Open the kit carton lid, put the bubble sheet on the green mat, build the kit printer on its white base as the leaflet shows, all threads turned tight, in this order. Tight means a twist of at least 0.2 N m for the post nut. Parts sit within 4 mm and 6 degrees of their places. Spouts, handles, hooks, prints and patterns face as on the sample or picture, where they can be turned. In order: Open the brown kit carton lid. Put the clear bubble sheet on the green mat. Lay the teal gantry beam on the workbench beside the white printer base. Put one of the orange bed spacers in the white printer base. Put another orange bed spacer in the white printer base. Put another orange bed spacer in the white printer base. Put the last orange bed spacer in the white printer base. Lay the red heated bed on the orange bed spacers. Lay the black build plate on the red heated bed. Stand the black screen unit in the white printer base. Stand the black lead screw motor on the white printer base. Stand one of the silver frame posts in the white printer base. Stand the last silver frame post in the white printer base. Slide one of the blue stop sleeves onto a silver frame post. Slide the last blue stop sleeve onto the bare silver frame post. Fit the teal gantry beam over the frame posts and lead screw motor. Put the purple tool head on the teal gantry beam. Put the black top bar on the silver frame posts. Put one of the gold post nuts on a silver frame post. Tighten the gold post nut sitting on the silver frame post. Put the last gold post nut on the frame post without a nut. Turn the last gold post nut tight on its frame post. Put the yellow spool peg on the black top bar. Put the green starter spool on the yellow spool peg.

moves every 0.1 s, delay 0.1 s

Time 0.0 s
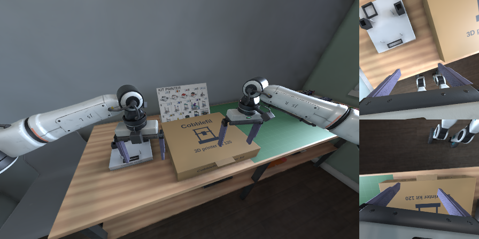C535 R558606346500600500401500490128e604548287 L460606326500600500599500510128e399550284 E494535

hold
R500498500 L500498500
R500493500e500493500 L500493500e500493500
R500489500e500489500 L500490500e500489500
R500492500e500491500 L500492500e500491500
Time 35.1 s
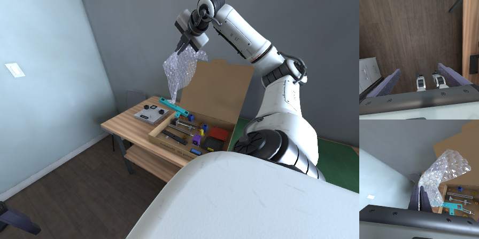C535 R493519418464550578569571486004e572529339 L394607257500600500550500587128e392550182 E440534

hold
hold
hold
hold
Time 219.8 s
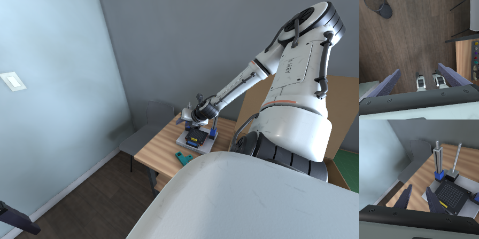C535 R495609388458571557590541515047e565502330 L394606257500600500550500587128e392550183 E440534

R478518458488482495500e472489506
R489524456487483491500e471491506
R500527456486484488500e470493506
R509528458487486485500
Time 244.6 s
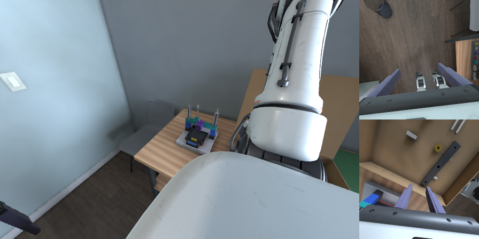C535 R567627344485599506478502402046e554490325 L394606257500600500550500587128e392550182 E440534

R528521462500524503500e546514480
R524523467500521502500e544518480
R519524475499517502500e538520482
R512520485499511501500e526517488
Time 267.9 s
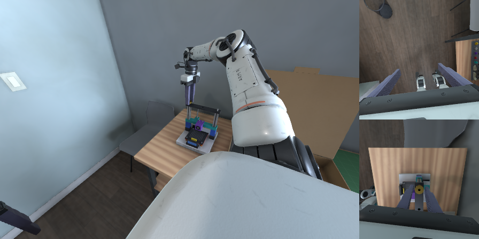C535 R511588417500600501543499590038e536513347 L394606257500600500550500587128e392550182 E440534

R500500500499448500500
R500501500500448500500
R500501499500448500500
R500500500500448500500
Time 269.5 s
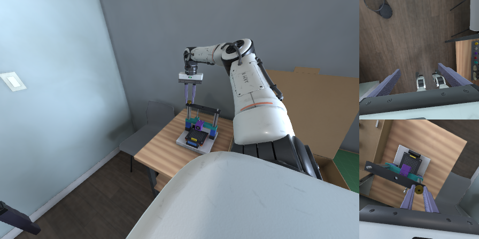C535 R510588417500600500403500523027e539518348 L394606257500600500550500587128e392550182 E440534

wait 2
R500500500500523500500
R500500500500545500500
R500500500500552500500
R501500500500552500500
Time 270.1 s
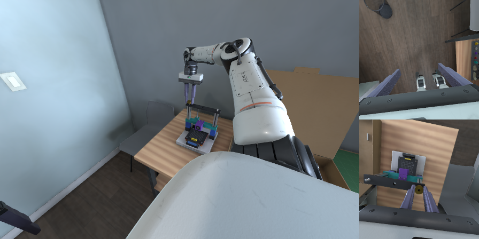C535 R510588417500600500422500562027e538516348 L394606257500600500550500587128e392550182 E440534

R501500500500552500500
R500500500500552500500
R500500500500553500500
R500500500501553500500
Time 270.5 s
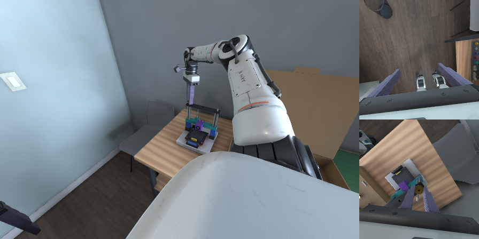C535 R510588417500600500480500598027e537515347 L394606257500600500550500587128e392550182 E440534

R500500500501552500500
R500500500500552500500
R500500500500553500500
R500500500500553500500
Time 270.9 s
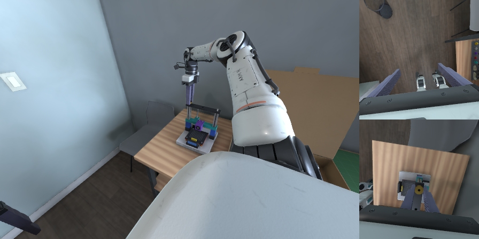C535 R510588417500600500565500576027e535513347 L394606257500600500550500587128e392550182 E440534

R500500500500552500500
R500500500500552500500
R500500500500553500500e490493498
R500500500500553499500
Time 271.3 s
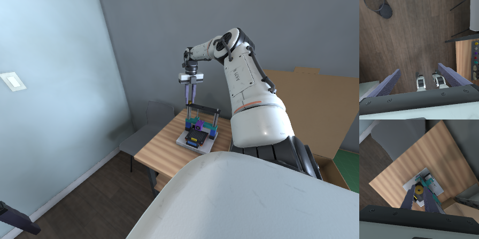C535 R510588417500600500599500516027e533512346 L394606257500600500550500587128e392550182 E440534

R500500500500552499500
R500500500500552500500
R501500500500552500500
R500500500500552500500
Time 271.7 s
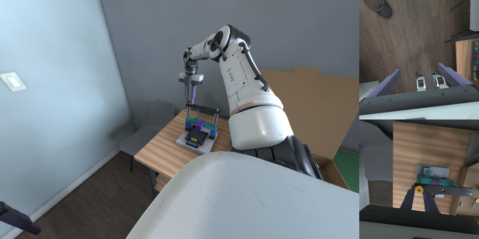C535 R510589417500600500580500439027e529510345 L394607257500600500550500587128e392550182 E440534

R500500500500553500500
R500500500500553499500
R500500500500552500500
R500500500500552500500
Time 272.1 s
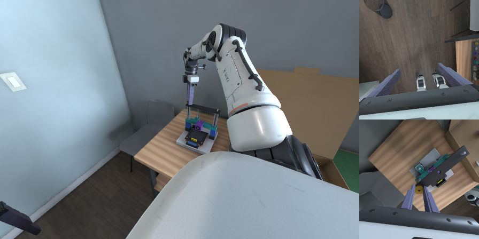C535 R510589417500600500511500401027e525509345 L394607257500600500550500587128e392550182 E440534

R500500500500552500500
R500500500500549500511
R500500500500530500500
R500500500500510500500
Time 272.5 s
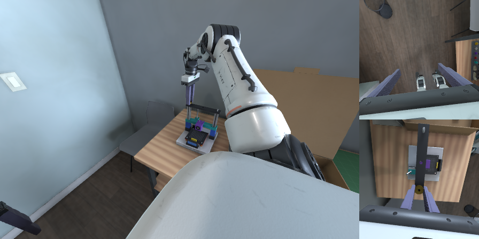C535 R510589417500600500438500422027e521508344 L394607257500600500550500587128e392550182 E440534

hold
hold
hold
R500500500500478500500
R500500500500455500500
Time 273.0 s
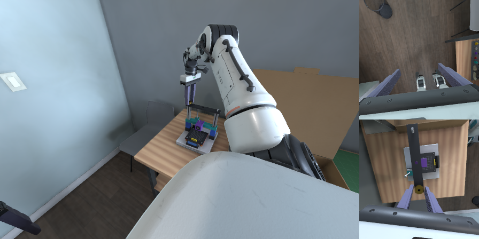C535 R511589417500600501431500427038e521508344 L394607257500600500550500587128e392550182 E440534

R501500500500448499500
R500500500500448499500
R500500500500448500500
R500500500500448500500
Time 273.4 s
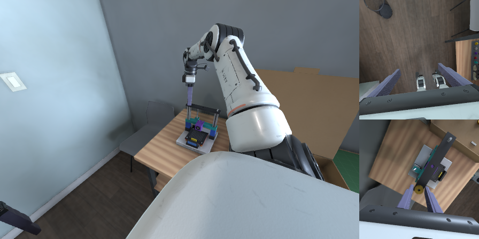C535 R510589417500600500498500400038e524509345 L394607257500600500550500587128e392550182 E440534

R500500500500447500500
R500500500500447500500
R500500500500448500500
R500500500500448500500
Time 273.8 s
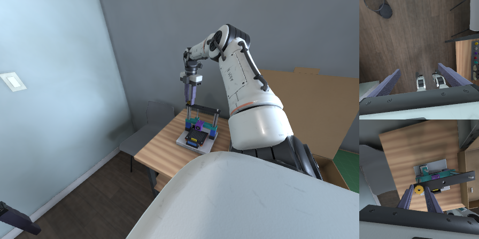C535 R511589417500600500578500437038e530510345 L394607257500600500550500587128e392550182 E440534

R500500500500448500500
R500500500500448500500
R500500500500447500500
R500500500500447500500
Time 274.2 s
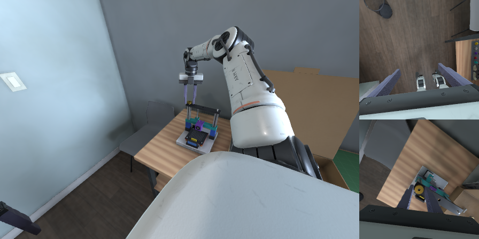C535 R510589417500600500599500512038e533512346 L394607257500600500550500587128e392550182 E440534

R500500500500448500500
R500500500500448500500
R500500500500448500500
R500501500500448500500
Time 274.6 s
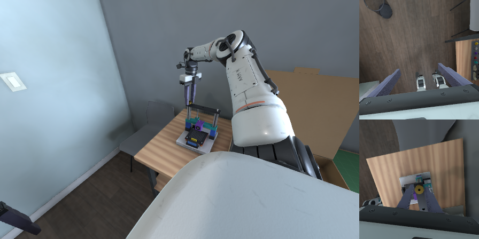C535 R510589417500600500568500573038e535513347 L394607257500600500550500587128e392550182 E440534

R500500500500447500500
R500500500500447500500
R500500500500448500500
R500500500500448499500
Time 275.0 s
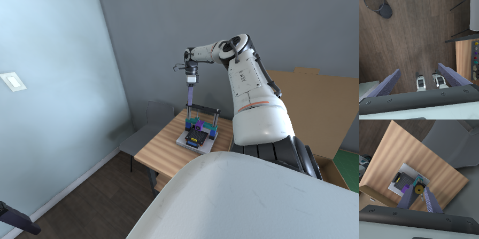C535 R511589417500600500494500600038e538515347 L394607257500600500550500587128e392550182 E440534

R500500500500448499500
R500500500500448500500
R500500500500447500500
R500500500500451500500
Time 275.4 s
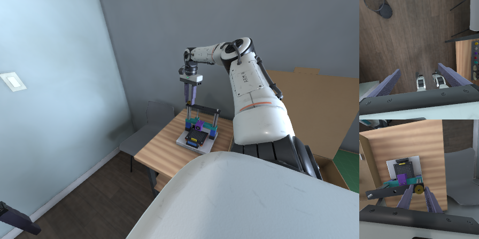C535 R511589417500600501424500565038e539517348 L394607257500600500550500587128e392550182 E440534

R500501499500470500500
hold
R500499500500499499500
R500499500500500499480
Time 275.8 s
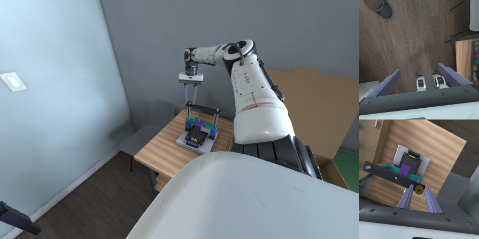C535 R511589417500600501403500523038e540518348 L394607257500600500550500587128e392550182 E440534

hold
hold
hold
hold
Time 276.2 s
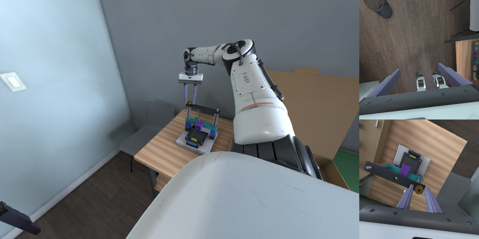C535 R510589417500600501403500523029e540518348 L394607257500600500550500587128e392550182 E440534

hold
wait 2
R500501500500522500500
R500501500500545501500
R500501500500552501500
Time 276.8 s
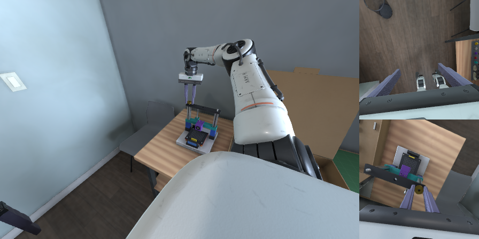C535 R510589417501600501407500536029e540518348 L394607257500600500550500587128e392550182 E440534

R500501501500552500500
R500501501500553500500
R500501500500553501500
R501501500500552501500
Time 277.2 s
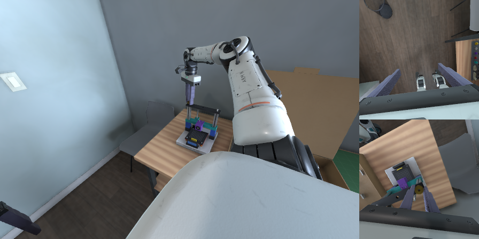C535 R510589417500600500471500596029e538516347 L394607257500600500550500587128e392550182 E440534

R500501500500552500500
R500501500500553500500
R500501500500553500500
R500501500500552500500e491494498
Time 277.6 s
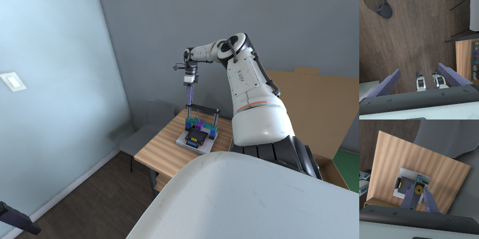C535 R511589417500600500540500592029e536514347 L394607257500600500550500587128e392550183 E440534

R500501501500552500500
R500501500500552500500
R500501500500552499500
R500501500500553499500
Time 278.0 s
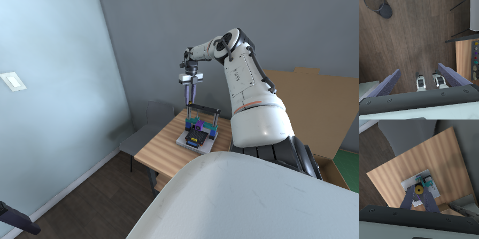C535 R511589417500600500594500535029e533512346 L394607257500600500550500587128e392550183 E440534

R501501500500553500500
R501501500500552500500
R500501500500552499500
R500501500500553499500
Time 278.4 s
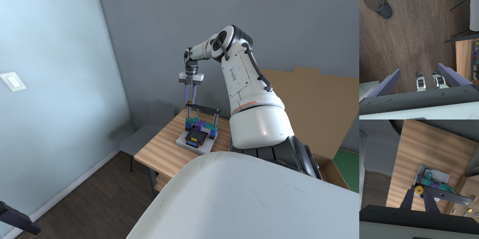C535 R510589417499600500585501448029e529510345 L394606257500600500550500587128e392550183 E440534

R500501500500553500500
R500501500500552500500
R500501500500552500500
R500501500499552500500
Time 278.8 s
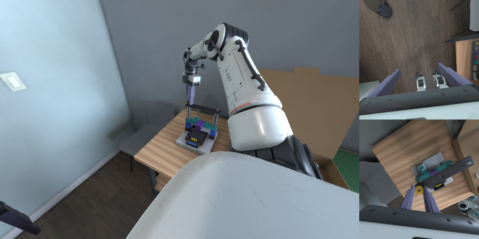C535 R510589417500600501521501402029e525508344 L394606257500600500550500587128e392550183 E440534

R500501500499552500500
R500501500500553500500
R500501500500549500510
R500501500500530500509
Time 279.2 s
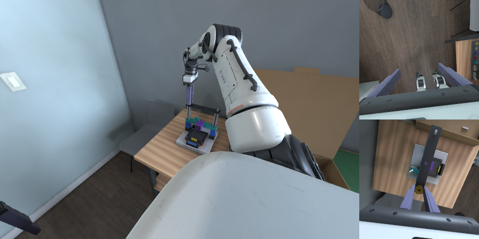C535 R511589417500600501445501417029e521508344 L394607257500600500550500587128e392550183 E440534

R500500500500510500500
R500500500
hold
hold
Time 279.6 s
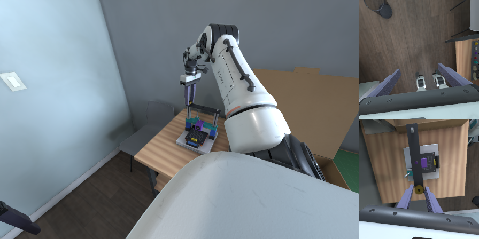C535 R511589417500600501431500428038e521508344 L394607257500600500550500587128e392550182 E440534

hold
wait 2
R500500500500478500500
R500500500500456500500
R500500500500448500500
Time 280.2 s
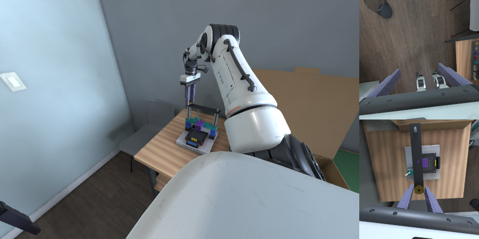C535 R511589417500600501450500413038e523508344 L394607257500600500550500587128e392550182 E440534

R500500500500447500500
R500500500500448500500
R500500500500448499500
R500500500500447499500e504502501
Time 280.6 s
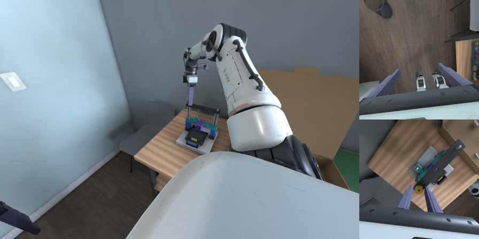C535 R510589417500600500518500402038e526509345 L394607257500600500550500587128e392550182 E440534

R500499500500447500500
R500500500500448500500
R500501500500448500500
R500500500500448500500
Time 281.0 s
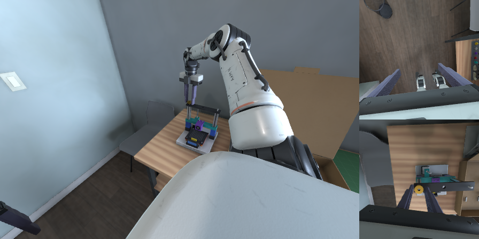C535 R511589417500600501589500453038e530510345 L394606257500600500550500587128e392550182 E440534

R500500500500448500500
R500500500500447500500
R500500500499447500500
R500500500499448500500
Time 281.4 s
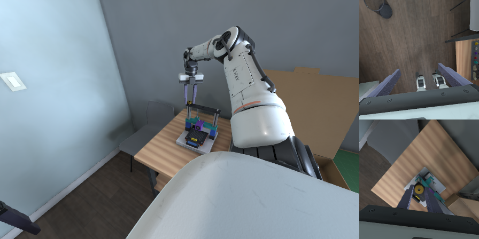C535 R511589417500600501598500522038e533511346 L394606257500600500550500587128e392550183 E440534

R500500500500448500500
R500500500500448500500
R500500500500448500500
R500500500500448500500
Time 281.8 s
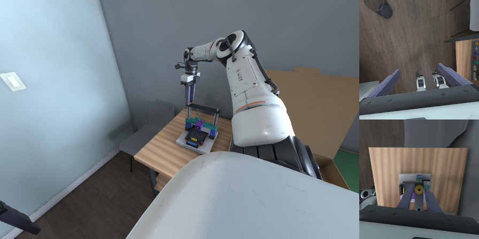C535 R511589417500600500552500585038e535514347 L394606257500600500550500587128e392550182 E440534

R499500500500447500500
R500500500500447500500
R500500500500448500500
R500500500500448500500
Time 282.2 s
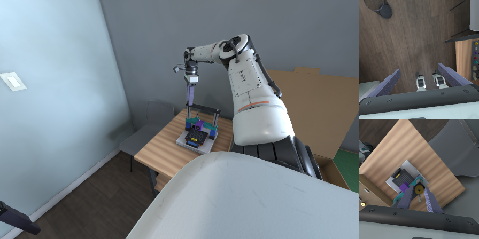C535 R511589417500600500465500593038e538516347 L394606257500600500550500587128e392550182 E440534

R500501500500448500500
R500500500500447500500
R500500500500451499500
R500500500500470499500
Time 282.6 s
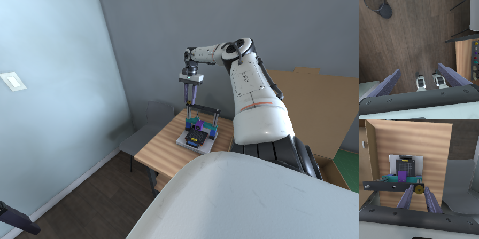C535 R510589417500600501408499540038e540518348 L394606257500600500550500587128e392550182 E440534

R500500500
R500500500500499500500
R500500500500500500480
hold
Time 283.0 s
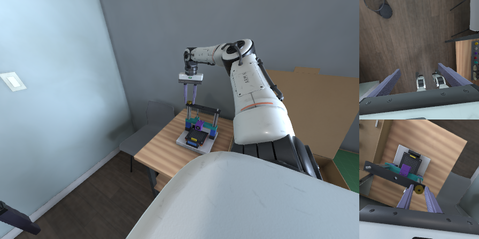C535 R510589417500600501403500523038e540518348 L394606257500600500550500587128e392550182 E440534

hold
hold
hold
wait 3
R500500500500522500500
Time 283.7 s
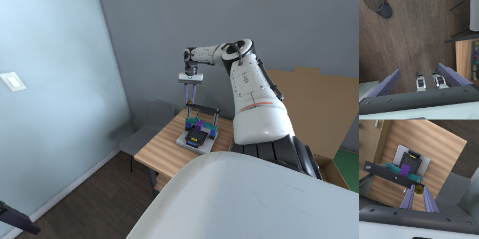C535 R510589417500600500403500523028e540518348 L394606257500600500550500587128e392550182 E440534

R500500500500545500500
R500500500500552500500
R501500500500552500500
R501500500500553500500
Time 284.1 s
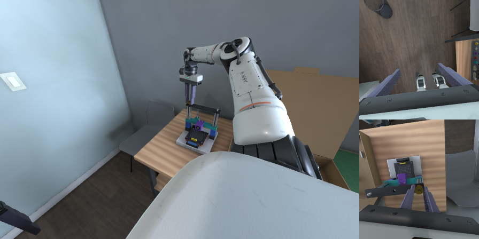C535 R510589417500600500435500576028e538517348 L394606257500600500550500587128e392550182 E440534

R500500500500553500500
R500500500500552500500
R500500500500552500500
R500500500500553500500
